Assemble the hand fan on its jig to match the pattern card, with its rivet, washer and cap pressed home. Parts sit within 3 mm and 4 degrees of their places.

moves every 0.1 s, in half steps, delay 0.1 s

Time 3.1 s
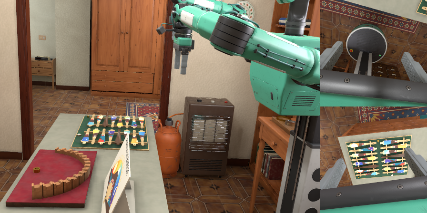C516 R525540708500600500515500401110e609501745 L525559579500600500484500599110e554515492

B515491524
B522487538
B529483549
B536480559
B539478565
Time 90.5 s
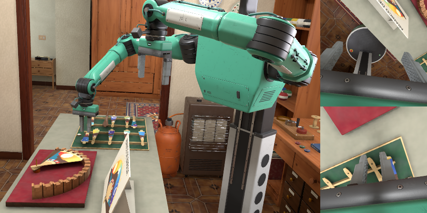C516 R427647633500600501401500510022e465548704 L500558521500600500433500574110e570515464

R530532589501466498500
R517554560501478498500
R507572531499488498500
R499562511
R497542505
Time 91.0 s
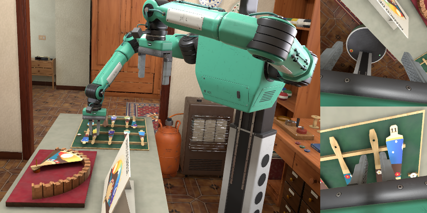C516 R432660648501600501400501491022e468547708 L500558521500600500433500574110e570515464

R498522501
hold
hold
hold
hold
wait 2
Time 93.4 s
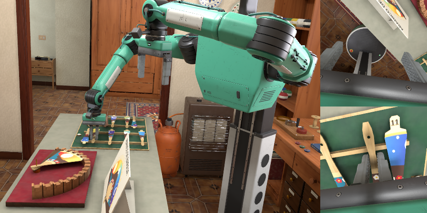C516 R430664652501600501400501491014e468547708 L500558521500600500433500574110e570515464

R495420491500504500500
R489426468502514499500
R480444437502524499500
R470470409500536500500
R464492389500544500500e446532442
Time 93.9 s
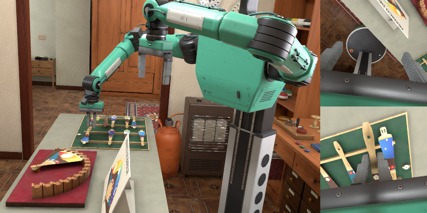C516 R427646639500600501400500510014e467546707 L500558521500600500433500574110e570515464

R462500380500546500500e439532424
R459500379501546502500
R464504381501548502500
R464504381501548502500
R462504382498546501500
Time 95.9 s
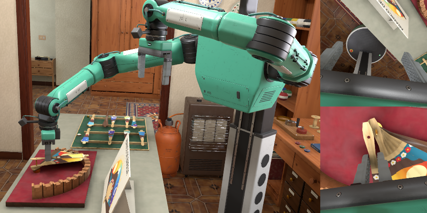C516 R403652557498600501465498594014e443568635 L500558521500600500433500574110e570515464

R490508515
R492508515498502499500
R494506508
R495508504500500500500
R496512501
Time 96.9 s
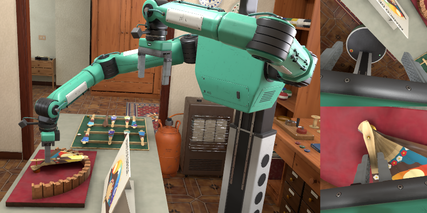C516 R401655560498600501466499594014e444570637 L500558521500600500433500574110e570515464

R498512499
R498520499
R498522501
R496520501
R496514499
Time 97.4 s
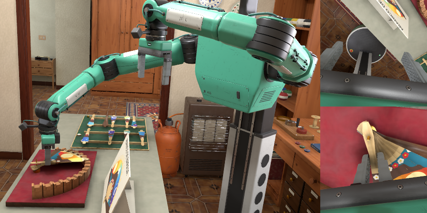C516 R401658560498600501466499594014e444571636 L500558521500600500433500574110e570515464

R498508499500500500510
R498504501500500500508
hold
hold
R498502499
R498488499
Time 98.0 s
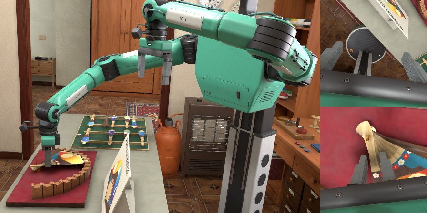C516 R402659560498600501466499594022e444572636 L500558521500600500433500574110e570515464

R498472501
R500456506500498500500
R503448518500496500500
R513462544499490498500e493466556
R527488571501482498500
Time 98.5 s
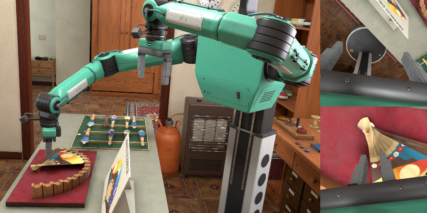C516 R403648563497600500463499593022e443565645 L500558521500600500433500574110e570515464

R537500595502476499500
R542504611502474499500
R545506616501472498500
R545506616499472498500
R545504614499472498500
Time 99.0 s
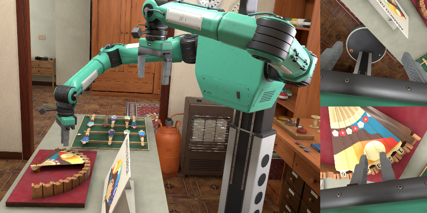C516 R414647591498600501442498582022e448559675 L500558521500600500433500574110e570515464

R545504614501472498500
R543504615501472498500
R543506617501472498500
R545504614501472498500
R545504616502472499500
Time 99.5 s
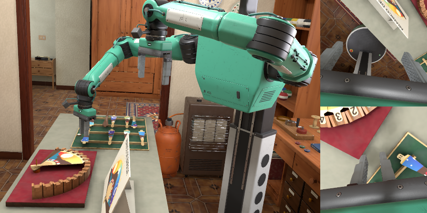C516 R428647623498600501422498563022e463550701 L500558521500600500433500574110e570515464

R544504612500472500500
R545504614499472498500
R543504615501472498500e575452566
R543504615501472498500
R544504612502472499500
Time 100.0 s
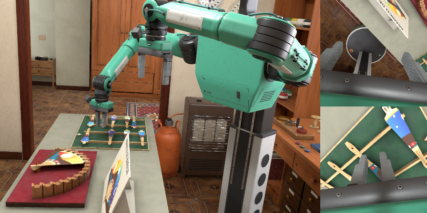C516 R441647655499600501408499540022e482536720 L500558521500600500433500574110e570515464

R545506616502472499500
R542504613499474498500e577446536
R543504617499474498500e580448533
R543504617502472499500e574448525
R542504613502472499500e565452517
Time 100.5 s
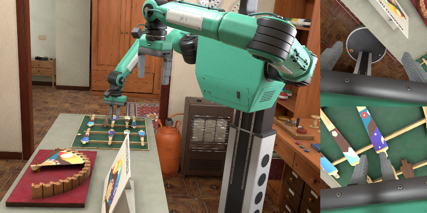C516 R455647687499600501401499514022e501523728 L500558521500600500433500574110e570515464

R541510609502472499500e555460511
R537520602502474499500e544472508
R527544573499482498500
R515564546499490498500
R504558522
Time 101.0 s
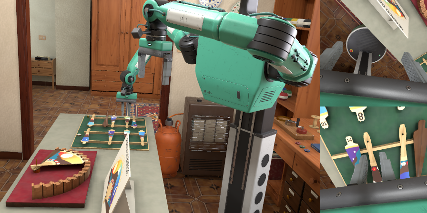C516 R465653712500600501400500492022e506521730 L501558521500600500433500574110e570515464

R498540507
R498520501
hold
hold
hold
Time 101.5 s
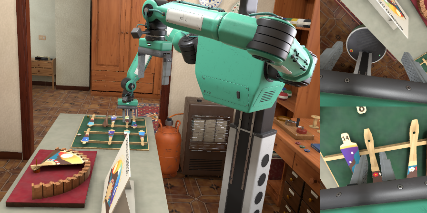C516 R466660714500600501400500491022e502523729 L500558521500600500433500574110e570515464

R496504501
hold
hold
R499504502
hold
R496504501
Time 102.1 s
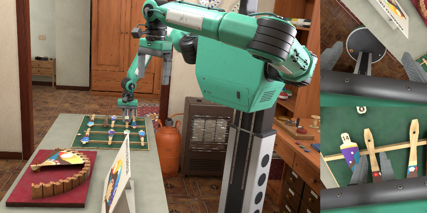C516 R466661714500600501400500491022e502523729 L500558521500600500433500574110e570515464

hold
hold
R498514513
R500526523
R499532517e496512501
R496532509
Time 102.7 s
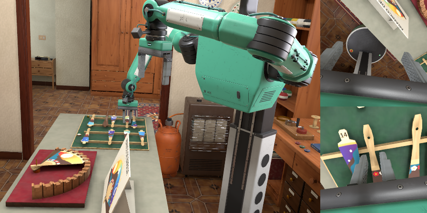C516 R466664717500600502400500491022e500526728 L500558521500600500433500574110e570515464

R497520505
R499508502500500500477
hold
hold
hold
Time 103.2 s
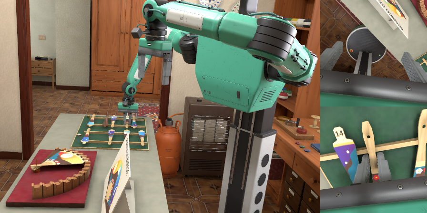C516 R466667718500600501400500491014e499527728 L500558521500600500433500574110e570515464

R496500501
R496490501
R498474501
R498446499
R494424493500502500500e564450513
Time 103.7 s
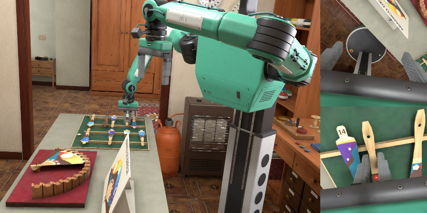C516 R466660717500600501400500491014e504523729 L500558521500600500433500574110e570515464

R486424473500508500500e557454509
R476438446500514500500e532466501
R464466419499520498500e497490497
R456490396499526498500e469512492
R453500386500530500500e456526490
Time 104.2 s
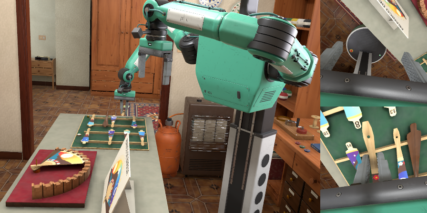C516 R459646700500600502400500507014e506519729 L500558521500600500433500574110e570515464

R454502388498530501500e453534488
R454502390498528501500e451538487
R456504388498528501500e442542479
R453504386500530500500e436546472
R454502388500530500500e437546468
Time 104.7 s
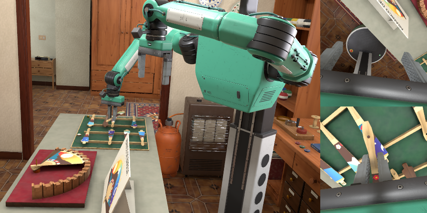C516 R447646669500600501406499535014e489531723 L500558521500600500433500574110e570515464

R454502388498530501500e437550462
R456504388498530501500
R454502388500528500500
R454502388500528500500
R454504388498530501500
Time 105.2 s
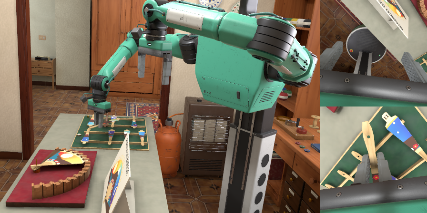C516 R435646637499600501420499560014e469545709 L500558521500600500433500574110e570515464

R454504388499530502500
R454502388501528502500
R454502388500528500500e445534416
R454504388498530501500e447526407
R454502388498530501500e455528407
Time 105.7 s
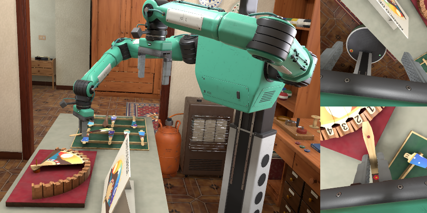C516 R422646605499600501441498580014e453556685 L500558521500600500433500574110e570515464

R454502388500528500500e460526401
R454504388500528500500e464522396
R454502388499528502500e473526397
R454504388499530502500e477522390
R454504390499530502500
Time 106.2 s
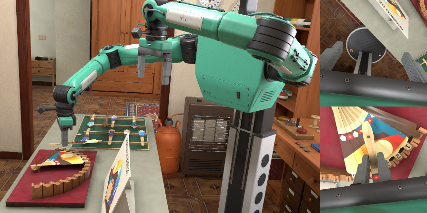C516 R410646574498600501466498594014e444563656 L500558521500600500433500574110e570515464

R456504398499526502500
R465514421498520501500
R475526449498514501500
R484532473
R491532492501502502500
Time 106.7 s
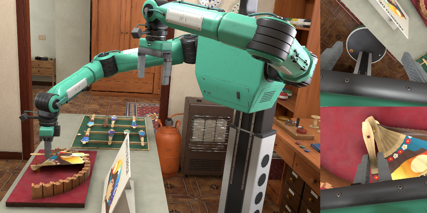C516 R403650555498600501482499598014e443568634 L500558521500600500433500574110e570515465

R496522501
hold
hold
hold
R496506507499500498500
R494508516
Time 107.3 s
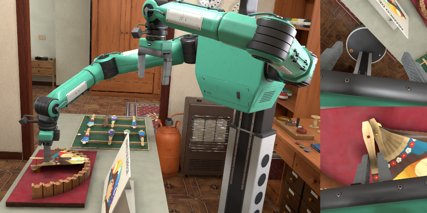C516 R403652555497600501482499598014e444569634 L500558521500600500433500574110e570515465

R494508516
R496506509
R497508505
R496512501
R496516499
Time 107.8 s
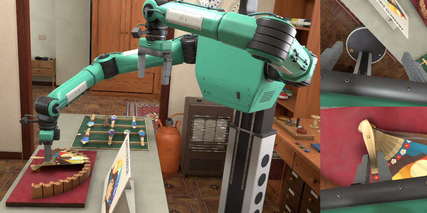C516 R402653558498600501482499598014e444570636 L500558521500600500433500574110e570515464

R498514499
R498510501
hold
hold
hold
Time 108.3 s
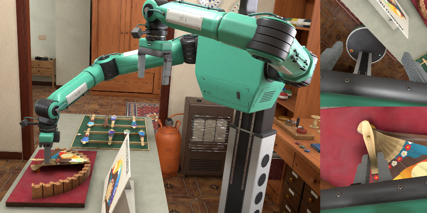C516 R402655558498600501482499598014e444571636 L500558521500600500433500574110e570515465

R496510501
R496518501
R496520501
R496518501
R496512501
R496508501500502500510
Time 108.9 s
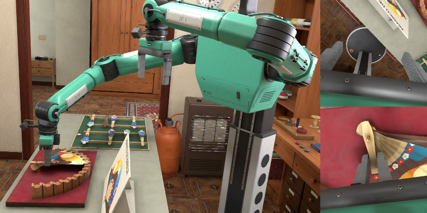C516 R402658558498600501482499598014e444572635 L500558521500600500433500574110e570515465

R496506501500502500508
R498502501
R498492499
R498476499
R501458504499496498500
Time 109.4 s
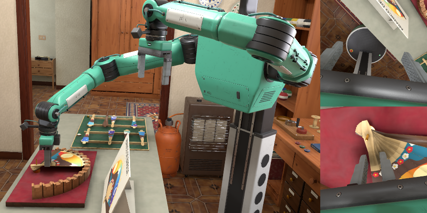C516 R402657558498600501483499599022e444571636 L500558521500600500433500574110e570515464

R506448515499492498500
R523464537502484499500
R542484559502474499500
R556498580501466498500
R564504592499460498500
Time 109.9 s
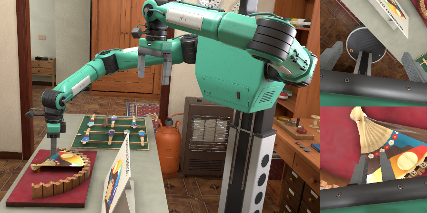C516 R409647568498600501467498595022e444565653 L500558521500600500433500574110e570515465

R569506597499456498500
R571506596501456498500e523472597
R571506596501456498500e527466594
R569504595501456498500
R570504599501456498500
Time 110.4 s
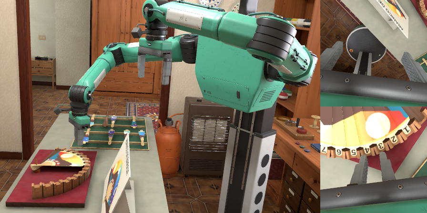C516 R429647595498600501432498573022e451558681 L500558521500600500433500574110e570515464

R569504597501456496500
R570506599501456496500
R569506597501456498500
R569506595501456498500
R569504595499458498500
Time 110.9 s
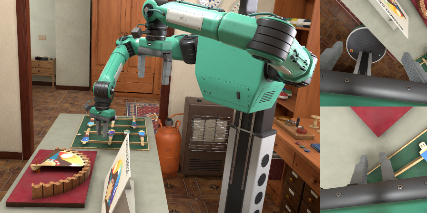C516 R449647622500600501408499538022e465549704 L500558521500600500433500574110e570515464

R569504595499458498500
R569506595499456498500
R560514587499460498500
R550530575501468498500
R533554551501478498500
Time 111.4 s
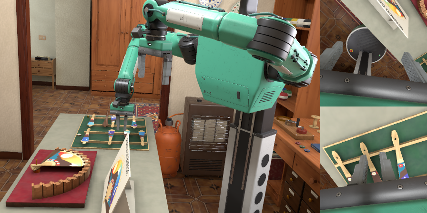C516 R468649647500600501400500499022e481536719 L500558521500600500433500574110e570515464

R518568526499488498500
R505560511
R499540504
R498520501502500499500
hold
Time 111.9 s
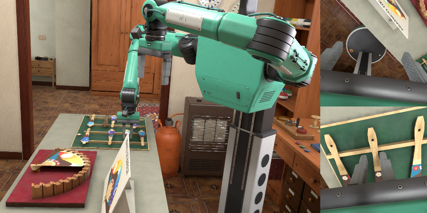C516 R472662653501600501400501491022e476540715 L500558521500600500433500574110e570515464

R496502501500500500500
hold
hold
R493510510
R489518520
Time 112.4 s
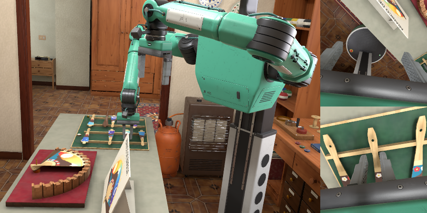C516 R472662653501600501400501491022e477540715 L500558521500600500433500574110e570515464

R492524517
R496526507
R495518504
R496508501500500500477
hold
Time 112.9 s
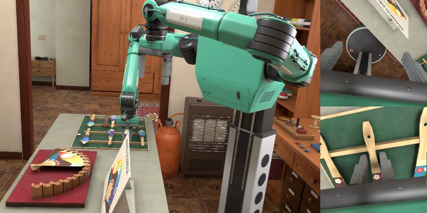C516 R471667656501600501400501491022e475541714 L500558521500600500433500574110e570515464

hold
hold
R496500501
R496488501
R496472499
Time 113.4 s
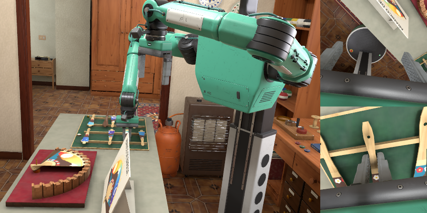C516 R471666656501600501400501491014e476540715 L500558521500600500433500574110e570515464

R495444497500502500500e537470529
R494420493500504500500
R480422472500512500500
R463438450500524500500
R445466424500536500500
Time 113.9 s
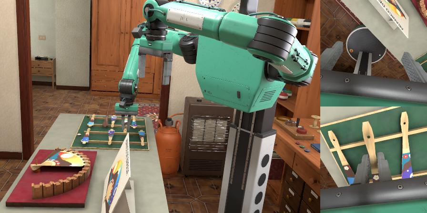C516 R467647650500600501400500501014e483535720 L501558521500600500433500574110e570515464

R433490405500542500500
R427502398502546499500
R427504398500548500500
R429502397499548502500
R429502397501546502500
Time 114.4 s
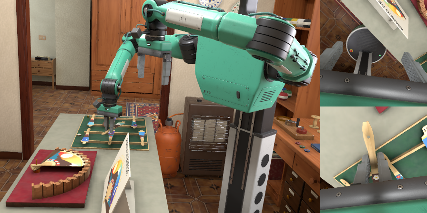C516 R448645622500600501410500544014e464549703 L500558521500600500433500574110e570515464

R429502397501546502500e441538415
R427502396499548502500e446532411
R427502398499548502500e451528408
R427502398501548502500
R430504399500546500500
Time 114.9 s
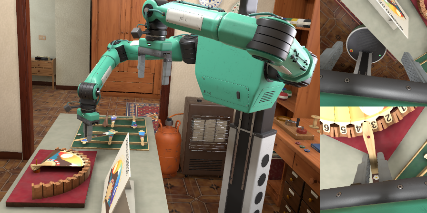C516 R429645593499600502440498580014e449559677 L500558521500600500433500574110e570515464

R429504397498546501500
R429504397499548502500
R427504398499548502500
R430504399499546502500
R434504406499542502500
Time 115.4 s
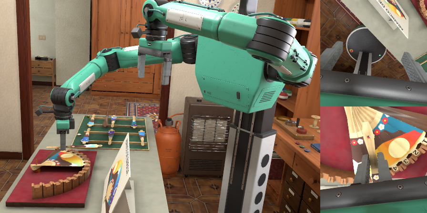C516 R410645565499600501481499598014e443566648 L500558521500600500433500574110e570515464

R446514428499532502500
R464528452501522502500
R479534477501512502500
R490534494
R494524502
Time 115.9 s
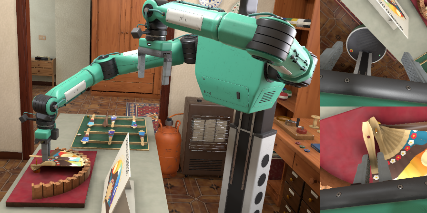C516 R402651553498600502500498600014e444570631 L500558521500600500433500574110e570515465

hold
hold
hold
R498506509
R499508517
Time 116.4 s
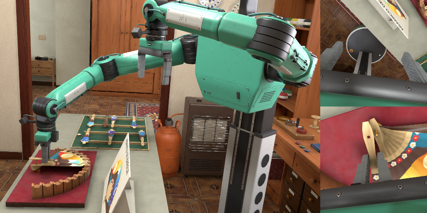C516 R402652554498600502500498600014e444571632 L500558521500600500433500574110e570515465

R497508518
R498506509
R497508505
R496512501
R496514499
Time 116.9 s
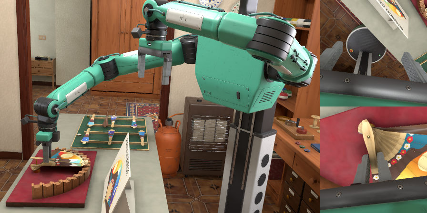C516 R402654556498600501500499600014e444571634 L500558521500600500433500574110e570515465

R498514499
hold
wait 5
R498504499
hold
hold
